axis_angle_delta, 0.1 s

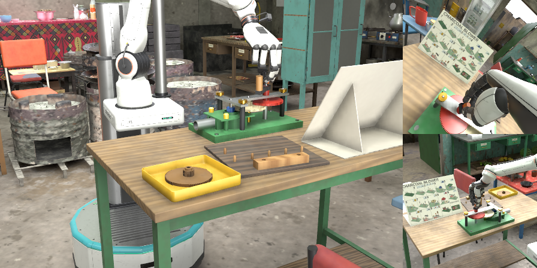R 521 383 156, 0 -1 -100, 99 13 0, 8, tips 22 51 176, 34 79 178, 9 82 178, -15 61 79, -31 60 72. Base. Camera 1936 -417 440, -89 34 -29, 36 93 -1

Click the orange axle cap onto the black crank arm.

position: 0.0 0.0 -0.6; gripper: 0.0; thumb: 0.3 2.0 -0.6; index: -0.3 -1.1 -0.4; middle: -0.1 -1.0 -0.4; ring: 0.0 0.1 0.0; little: 0.1 0.0 0.0
base: 0.0 0.0 0.0
